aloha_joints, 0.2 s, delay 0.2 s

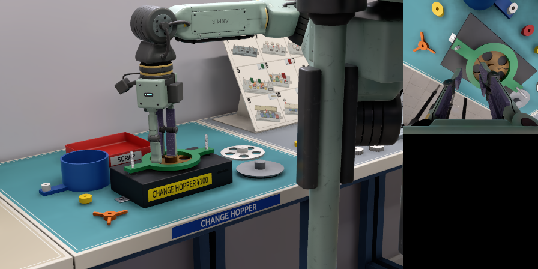R joints 21 107 -77 121 -69 92 51, 511 267 94, 0 0 -100, 78 -63 0, 36. Torso joints 605. Base. Camera -683 594 479, 91 -31 -28, -34 -94 -3
[0.364, 1.868, -1.347, 2.115, -1.201, 1.605, 0.897, 0.30, 0.605, 0.000, 0.000, 0.000]

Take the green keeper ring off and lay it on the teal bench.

[0.366, 1.849, -1.385, 2.136, -1.236, 1.577, 0.906, 0.00, 0.605, 0.000, 0.000, 0.000]
